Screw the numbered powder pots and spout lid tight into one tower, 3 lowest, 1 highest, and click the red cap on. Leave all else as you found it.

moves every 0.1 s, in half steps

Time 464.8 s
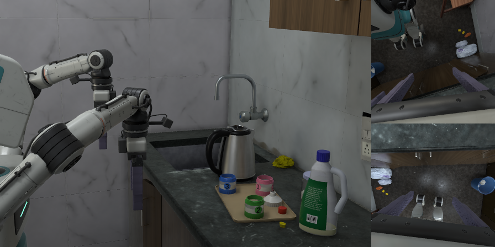C513 R468621555500600500514500401128e435566488 L434604630500600500486500599128e367562653

hold
R500496500 L500496500
R500486500e500486500 L500486500e500486500
R500474500e500472500 L500474500e500472500
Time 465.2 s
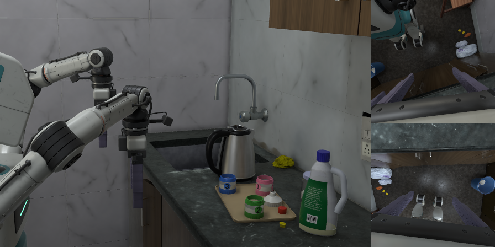C513 R468619555500600500514500401128e434565489 L434601630500600500486500599128e367561652

R500462500e500462500 L500462500e500462500
R500454500e499458502 L500454500e501458498
R500450500e499456502 L500450500e501456496
R500454500e499458502 L500454500e501458498
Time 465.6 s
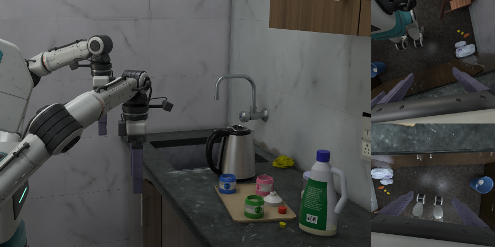C513 R468609555500600500514500401128e434556489 L434591630500600500486500599128e367552652

R500460500e500460500 L500460500e500460500
R500460500e500460500 L500462500e500460500
R500460500e500460500 L500460500e500460500
R500460500e500460500 L500458500e500460500
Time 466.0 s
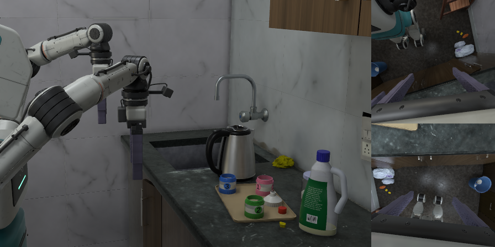C513 R468600555500600500514500401128e434548489 L434582630500600500486500599128e367543652

R500460500e500460500 L500460500e500460500
R500462500e500460500 L500462500e500460500
R500462500e500460500 L500462500e500460500
R500462500e501460498 L500462500e499460502
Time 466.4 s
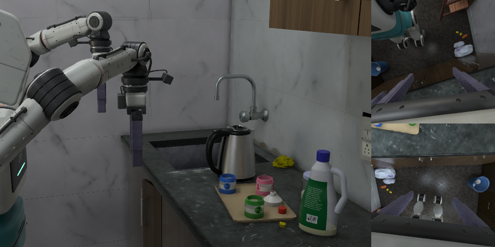C513 R468592555500600500514500401128e434539489 L434575630500600500486500599128e367534652

R500458500e500460500 L500460500e500458500
R500462500e501460498 L500462500e499460502
R500472500e503462497 L500470500e498464506
R500486500e503474497 L500484500e498476506
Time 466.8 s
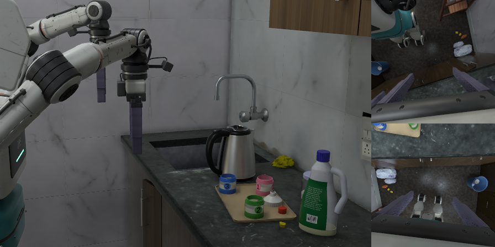C513 R467584555500600500514500401128e434530489 L434566630500600500486500599128e367525652

R500496500
hold
hold
L500498500
hold
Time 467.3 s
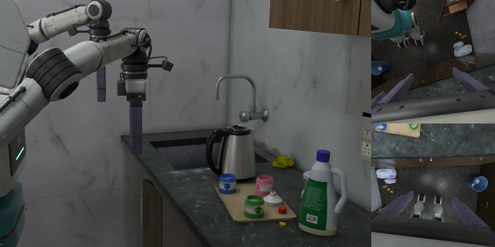C513 R467584555500600500514500401128e435529488 L434566630500600500486500599128e367524653

B502500503
B507500510
B515500521
B523501532
